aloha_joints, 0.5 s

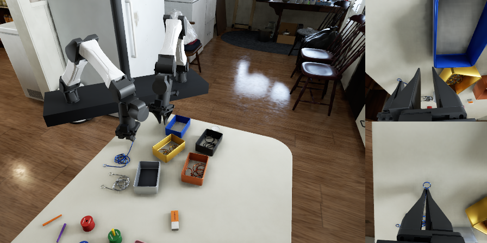R joints 27 43 80 53 97 59, 435 -86 23, 12 -7 -99, 52 85 0, 2. L joints 33 29 95 35 84 -10, 418 57 61, 25 -28 -93, 70 72 -3, 22. Camera 1220 -210 679, -74 33 -59, 40 92 2
[0.575, 0.504, 1.659, 0.609, 1.472, -0.173, 0.30, 0.478, 0.742, 1.404, 0.925, 1.689, 1.025, 0.03]

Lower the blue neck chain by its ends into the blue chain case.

[0.562, 0.504, 1.659, 0.609, 1.460, -0.193, 0.30, 0.487, 0.755, 1.418, 0.919, 1.712, 1.175, 0.00]
